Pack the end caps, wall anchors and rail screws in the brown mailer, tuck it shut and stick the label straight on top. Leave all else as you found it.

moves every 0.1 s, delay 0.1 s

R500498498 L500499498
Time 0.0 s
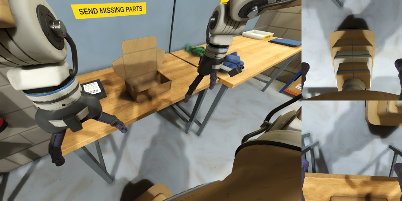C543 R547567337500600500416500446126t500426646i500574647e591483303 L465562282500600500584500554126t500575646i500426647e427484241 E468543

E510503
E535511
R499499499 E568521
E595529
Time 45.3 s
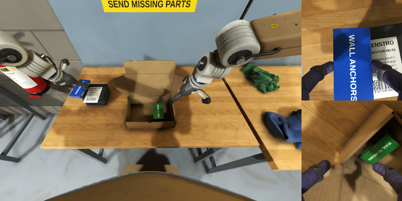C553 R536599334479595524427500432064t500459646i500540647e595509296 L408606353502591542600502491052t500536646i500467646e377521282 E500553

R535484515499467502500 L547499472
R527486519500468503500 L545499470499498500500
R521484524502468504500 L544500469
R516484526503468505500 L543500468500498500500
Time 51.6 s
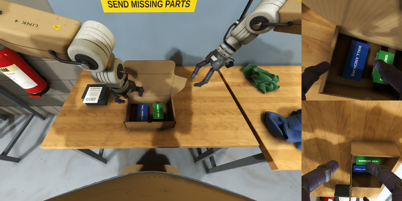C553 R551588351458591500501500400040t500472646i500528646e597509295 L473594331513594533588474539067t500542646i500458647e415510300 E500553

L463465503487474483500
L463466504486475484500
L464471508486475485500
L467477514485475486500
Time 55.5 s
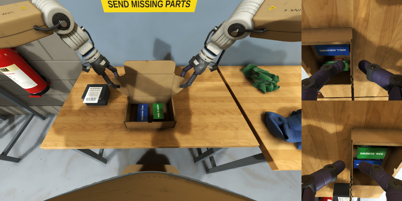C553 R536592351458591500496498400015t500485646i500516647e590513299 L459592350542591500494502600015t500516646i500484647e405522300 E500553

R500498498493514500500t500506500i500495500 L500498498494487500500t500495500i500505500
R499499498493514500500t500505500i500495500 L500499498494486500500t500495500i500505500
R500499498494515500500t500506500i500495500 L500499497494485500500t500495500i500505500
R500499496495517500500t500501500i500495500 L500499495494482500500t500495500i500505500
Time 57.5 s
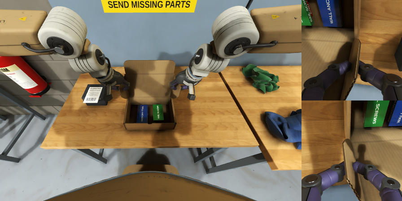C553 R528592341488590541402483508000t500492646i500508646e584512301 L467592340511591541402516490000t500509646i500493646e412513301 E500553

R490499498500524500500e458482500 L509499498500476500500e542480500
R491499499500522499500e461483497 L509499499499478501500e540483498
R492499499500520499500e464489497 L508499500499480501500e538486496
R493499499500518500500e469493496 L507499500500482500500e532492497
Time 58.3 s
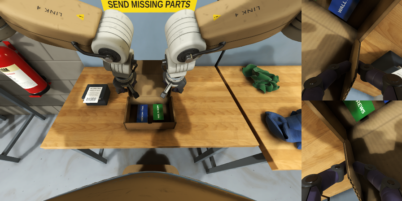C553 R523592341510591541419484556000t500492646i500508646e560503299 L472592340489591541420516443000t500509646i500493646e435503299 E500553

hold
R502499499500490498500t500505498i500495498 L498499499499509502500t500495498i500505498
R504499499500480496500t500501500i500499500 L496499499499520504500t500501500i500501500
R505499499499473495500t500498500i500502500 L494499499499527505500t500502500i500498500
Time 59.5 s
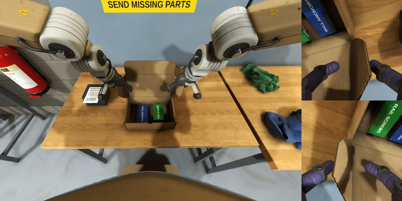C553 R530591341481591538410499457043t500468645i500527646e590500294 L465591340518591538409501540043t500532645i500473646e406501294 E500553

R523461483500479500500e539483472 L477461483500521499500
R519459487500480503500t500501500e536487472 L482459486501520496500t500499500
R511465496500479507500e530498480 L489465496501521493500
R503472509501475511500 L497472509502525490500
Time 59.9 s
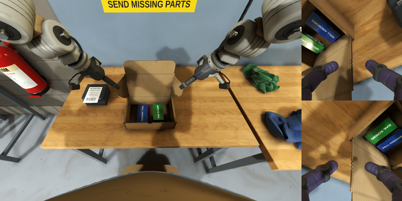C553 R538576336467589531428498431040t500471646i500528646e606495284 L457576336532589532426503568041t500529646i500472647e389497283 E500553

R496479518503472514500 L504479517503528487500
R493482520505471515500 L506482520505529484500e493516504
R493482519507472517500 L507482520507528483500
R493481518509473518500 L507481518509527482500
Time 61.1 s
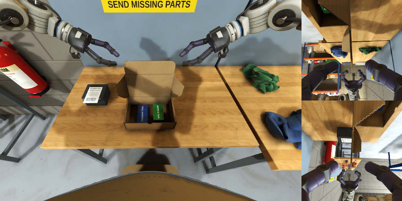C553 R532559351418557499501500400040t500471646i500528646e607511291 L463559350582557501499501600041t500529646i500472647e388511289 E500553

R478515499499500499500t500501500i500498500 L522515499499500499500t500490500
R474518498t500505499i500493499 L526518498t500495500i500506500
R477515498499501500500t500504500i500496500 L522515498500500500500t500495500i500506500
R486508497i500496500 L514508498t500497499i500505499
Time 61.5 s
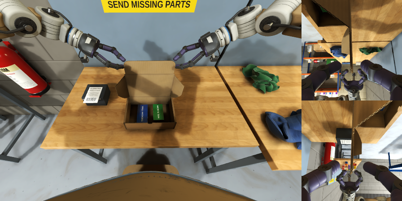C553 R523566351418558498502499400032t500475645i500523646e603515294 L471566350582557500499502600027t500521646i500478647e392515292 E500553

Rt500503501i500497501 Lt500493498i500509497
R500499498t500504500i500496500 Lt500498500i500504499
Rt500503499i500496499 Lt500497499i500506498
Rt500502500i500498500 Lt500503501i500497501
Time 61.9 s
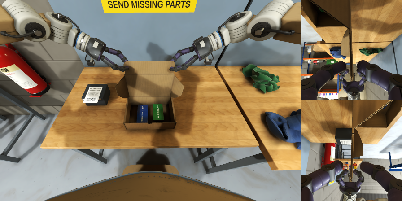C553 R521567350418557498501498400023t500480646i500519646e603515295 L474567350582557500499501600015t500516645i500485645e392516293 E500553

Rt500503499i500496499
R500498498502498500500t500504501i500497501 L500499498502501500500t500497501i500501502
R500498498506495500500i500496501 L500498498505504500500t500496500
R500498498509494500500t500503501i500497501 L500498498508506500500t500495500
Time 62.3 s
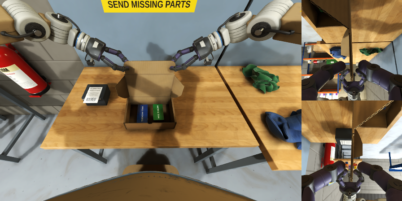C553 R521567350418557498503500400015t500484646i500516646e602515295 L473567350582557500500499600016t500516646i500484647e392515293 E500553

R500499498510493501500t500505500i500495500 L500498498510507501500t500495500i500506500
R500498498510493501500t500506500i500494500 L500498498510507501500i500506499
R500499498511493500500t500506500i500494500 L500498498510507500500t500495500i500506499
R500499497513493500500t500505500i500494500 L500499497513507500500t500495500i500505500
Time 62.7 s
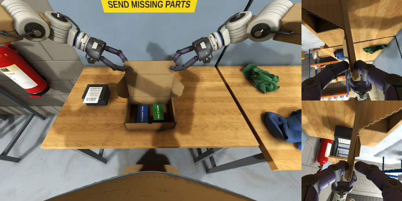C553 R521567350418557498513515402004t500490646i500510647e602514295 L473567350582558500510486598004t500510646i500490647e392514293 E500553

R500499494516495500500t500502499i500498499 L500499494517505500500t500495500i500500501
R500499492519497500500t500505497i500493496 L500499491519503500500t500497498i500505497
R500499490520499500500t500508495i500487493e514494489 L500500490519501500500t500494496i500512494
R501500489521500500500t500511495i500483492e516497488 L501501489520500500500t500491494i500517491e486497488
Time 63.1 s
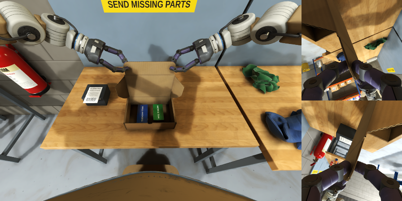C553 R521567348418557507519538410000t500492646i500508647e608512291 L473567348582557509517462591001t500508646i500491647e387513289 E500553

R501501489522500501500e519505488 L500502489522500500500t500490495i500515493e485499487
R501503489523500501500i500485493e519509489 L500503489523500500500e482509488
R501504488525500500500e518511489 L500504489525500501500e481515488
R501506488525500500500e518518490 L499506488526500501500e484515489
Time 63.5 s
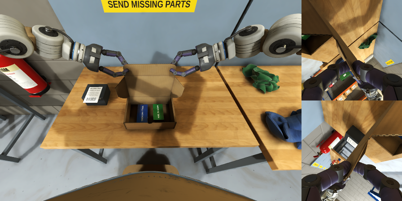C553 R521568345417551525518566427000t500491646i500507646e616514285 L474568344582551527517435574000t500509646i500493646e379515283 E500553

R501509489526500500500e517524491 L500509489526500500500e485523491
R501511490527500500500 L500511491527500500500e485530492
R500512491527500500500 L500512491528500501500
R500513492527500500500 L500513492528500501500
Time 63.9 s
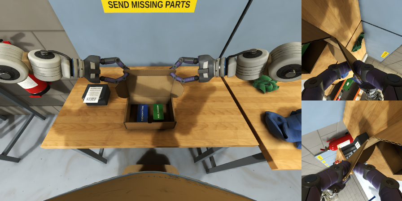C553 R521570342417537542518589458000t500491646i500507646e623524282 L474570341582537544517411543000t500510646i500494645e373525279 E500553

R500513493527500501500 L500513493527500500500
R500513494528500501500e503542497 L500513494527500500500
R500513495527500500500 L500512495526500500500
R501513496525500500500 L500512496526500500500
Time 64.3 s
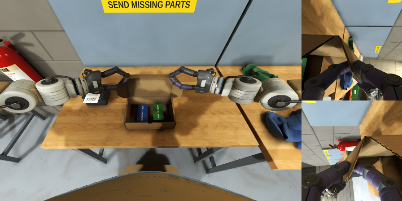C553 R521575339417517553518598495000t500491646i500507646e624539280 L474575338581518555518402506000t500509646i500494645e371538278 E500553

R501512497524500500500 L499512498525500500500e506537500
R500511499523500501500 L499511499523500500500
R500511499522500501500 L500511499521500500500
R500509500520500501500 L500509500520500500500
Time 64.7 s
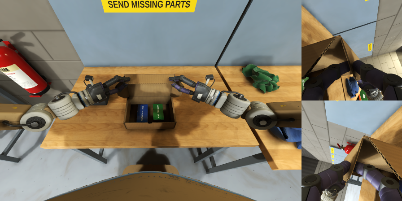C553 R521579339417498556517594528000t500491646i500507646e621551281 L474579338581499558518406473000t500509646i500494646e374551278 E500553

R500508500517500500500 L499508500518500500500
R501506500513500500500 L500506500513500500500
L500502499506500500500
hold
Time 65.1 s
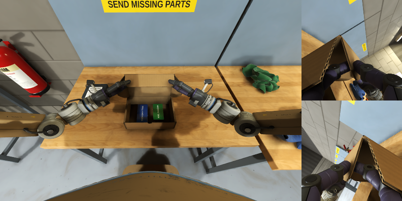C553 R521581339417487555517586548000t500491646i500507646e618557281 L474581338581487556519414453000t500509646i500494646e377557279 E500553

hold
R500500499
R500499499496500502500t500506497i500493497 L500499499496500498500t500494497i500506497
R501497499488499504500t500499500i500499500 L499496499487500496500t500499500i500501500
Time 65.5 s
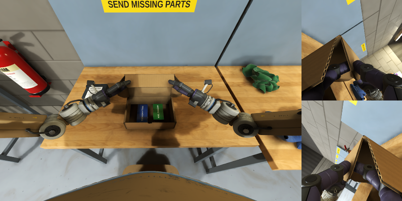C553 R521581339418486555516587546000t500491646i500507646e618557281 L474581338581487557518413455000t500509646i500493646e377557279 E500553

R501494498479499506500t500498500i500502500e507484500 L499493499479500494500t500502500i500498500
R500491498473499507500t500496500i500504500 L500491499473500492500t500504500i500496500
R500490498470499507500t500491499i500511500 L500490499470500492500t500510499i500488500
R500489499469500506500t500477499i500522501 L500489499470501493500t500523499i500478501e491473499
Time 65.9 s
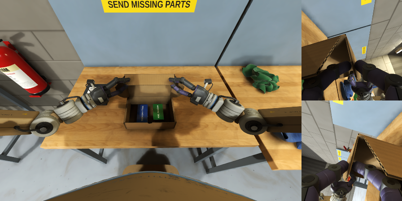C553 R521579339418499557507599512010t500485646i500511646e622550280 L473579338581500559507401490010t500515646i500489646e373551277 E500553

R500488500468500505500t500464497i500532500 L500487500469500494500t500523499
R500487501468500504500t500469497i500527500 L500486501468500495500t500513499i500487500
R504484501468500502500t500488500 L497484500468500497500t500501500
R510481499468500501500t500502502 L490482498468500498500t500496501
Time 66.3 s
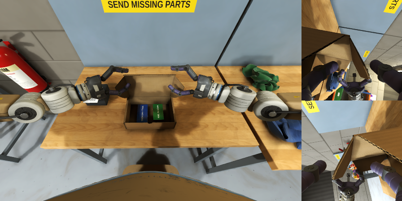C553 R522575339417520553501594466075t500450644i500541647e626538279 L473574339581520555500406534049t500535645i500470646e370538276 E500553

R520479495472500499500 L480480494470500500500i500499500
R530479490480498496500e513468478 L470480490476501504500
R529486494491493490500t500501500 L471489495481505510500
R518498506501486482500 L480503509482509517500
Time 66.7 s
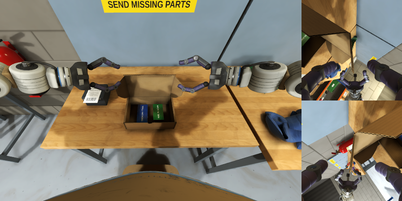C553 R532568337418538542508580441072t500455646i500544647e631525271 L462569336580542542505424565046t500532646i500469646e366526269 E500553

R508507517508481478500 L489513522481512523500e533465538
R504509520510479478500 L493516525481513524500e548462546
R502510517509478479500 L495517522482512524500
R499513512509477480500 L497518519483512524500
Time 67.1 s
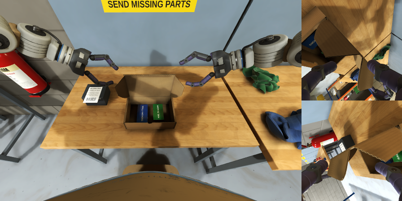C553 R535572344423560524548578460072t500455646i500544647e621515280 L458576345566574513539452578046t500532646i500469646e383511285 E500553

R495515507507479484500 L502518514485511521500
R491513503506483488500 L509518509488509517500
R492508499504489492500 L509514503493506511500
R496502498502495496500 L505505499497503506500
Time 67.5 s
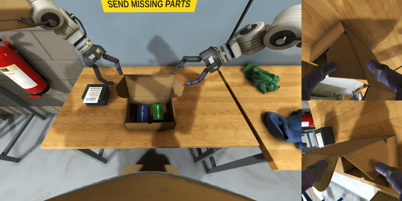C553 R532578345431572511569570481072t500455646i500544647e610511288 L459584349547588491558478579046t500532646i500469646e409507298 E500553

hold
R499499498
hold
hold
hold
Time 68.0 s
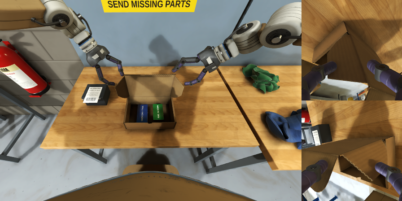C553 R532578345432572510570569482072t500455646i500544647e609510289 L460584349545589490559480578046t500532646i500469646e411507298 E500553

R499499499 L499500499
hold
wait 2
R498498498 L501499497
R496498498500499500500 L504498496501501500500
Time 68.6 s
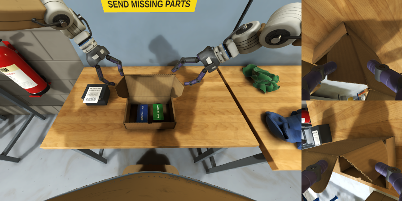C553 R532578346432572510570569482072t500455646i500544647e609510289 L460584349545589490559480578046t500532646i500469646e411508299 E500553

R491498497501498499500 L509498496502504501500
R486499496502498499500 L514498496503506502500
R483499496502498498500 L518498496504508503500
R482499496502497497500 L521498495505509504500
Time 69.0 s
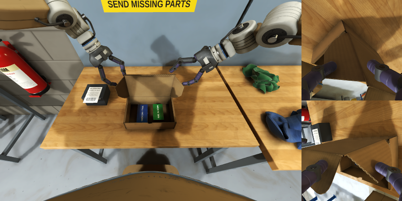C553 R528579345432573510572568485072t500455646i500544647e606510291 L464584348542590490564478574046t500532646i500469646e416506299 E500553

R482498497502497497500 L519498496505509505500
R485498497502497498500i500499500 L515498496505508504500
R488499497502497497500e486494505 L511498497504506503500
R490499497503497497500i500497500 L509499497503505502500
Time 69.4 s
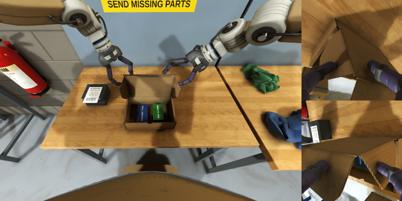C553 R521579344435576509575565490075t500455646i500546646e600507293 L471584347535593491574478563048t500532646i500467647e423504299 E500553

R491500496503496497500t500503500i500494500 L506499496503504501500i500503500
R494501493503495498500t500506500i500489500 L504499494503503500500
R496501490504493499500 L501500492502502497500i500505500
R497502487505492499500t500505500i500488500 L500501490502502495500
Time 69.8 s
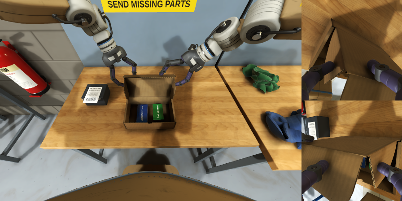C553 R519579342438578508578563497071t500458646i500546646e598506293 L474584346533594493578477558050t500532646i500466647e422503298 E500553

R498503484506490499500 L499501486503503494500i500506500
R498504480506487498500 L499502484503504493500i500507499
R499506478507486497500t500502500i500493500 L499504483503504492500
R498507478507487496500t500501500i500495500e501502501 L499505483504505491500i500507499
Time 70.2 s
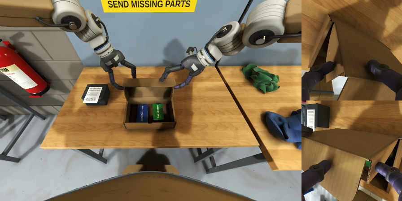C553 R518581336439579505578560514066t500460646i500543647e599504292 L474585341541591495578468553048t500532646i500467647e411503297 E500553

R498509479506487496500t500499500i500496500 L499505482504506491500i500507499
R499510480506488496500i500497500 L500506483503506492500
R499512481506489495500t500499500i500497500 L500507484503507492500
R499513481506489494500t500499500 L500508484504508492500
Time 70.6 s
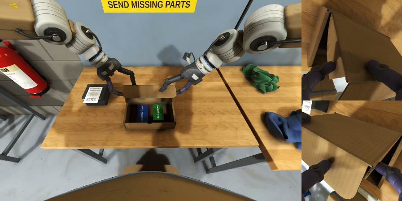C553 R519585328443582503578554533068t500459646i500544647e600504292 L474588334551586495578456544047t500532646i500468647e401507295 E500553

R499514482506491494500i500498500 L500509485504508492500
R498515484506492494500e494507506 L500509487503508493500i500507499
R499515485505493494500 L500510487502508494500
R500514487505493494500i500498500 L499509489503509495500
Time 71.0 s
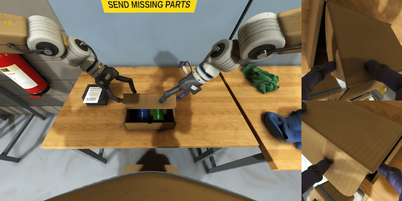C553 R518591321450586503577543547070t500458646i500544646e598505294 L474592328559581493578446532047t500532646i500469647e396512294 E500553

R504513490508492495500 L496508491504510497500e496511501
R508512492511491496500 L494506494506512501500e501505502
R511509495515487497500 L496503497511516507500e514494505
R510506497518484498500e511509499 L500501498514518513500e522486506
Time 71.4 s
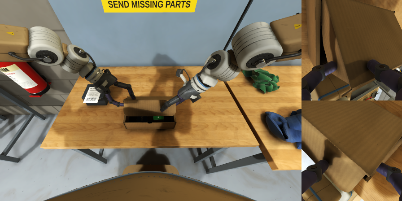C553 R521596318455589509573531561072t500456646i500544646e598504294 L472596325558581490581443515044t500532646i500472646e396512294 E500553

R507505499518485498500e511512500 L504500498513516513500t500499500i500502500
R502504499516488498500t500499500i500501500 L506500498511513511500i500497501
R495503498511493498500 L509500498507507507500i500495501
R490503497507498498500 L510501497503503503500i500495501
